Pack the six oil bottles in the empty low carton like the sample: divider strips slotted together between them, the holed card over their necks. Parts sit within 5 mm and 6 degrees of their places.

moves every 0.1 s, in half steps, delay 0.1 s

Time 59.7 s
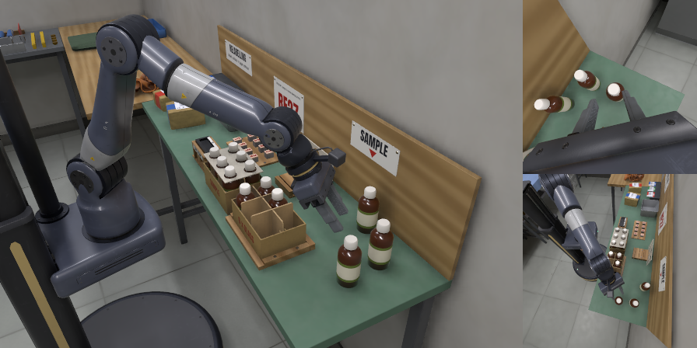C533 R533643419551584482467500406046e431557457

hold
hold
hold
hold
R498500501500502500500
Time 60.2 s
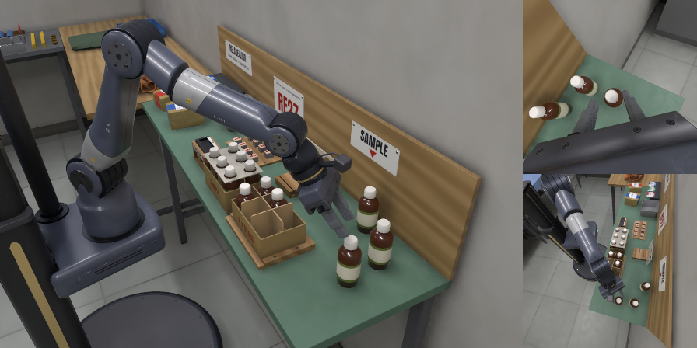C533 R535644417551584481466500406046e433559456

R500508500
R506522498
R509532495
R511536494
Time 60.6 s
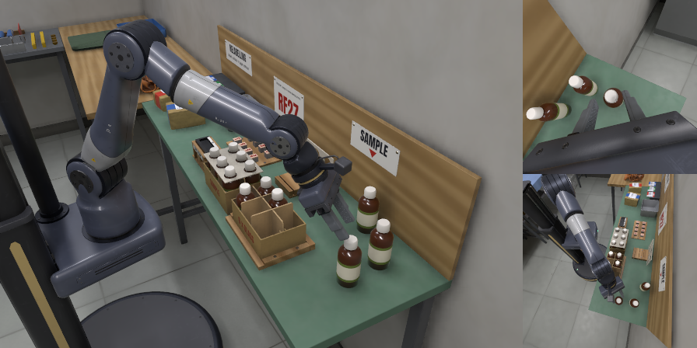C533 R536646417551584481465500406046e434559456

R511534494
R510528497
R506518498
hold
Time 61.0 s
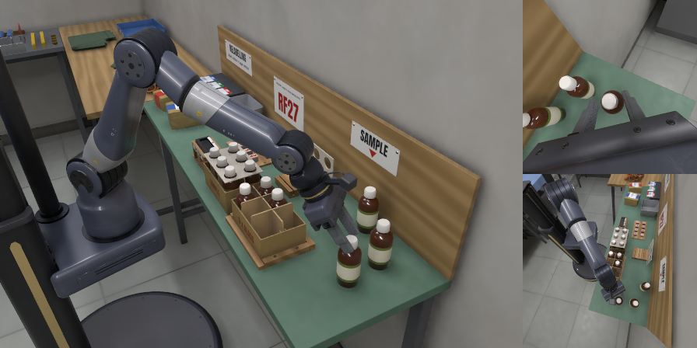C533 R538653416551584481465500406046e439563454

R500500500
R498498501500500500460
R498500501500500500460
R498498501500500500460
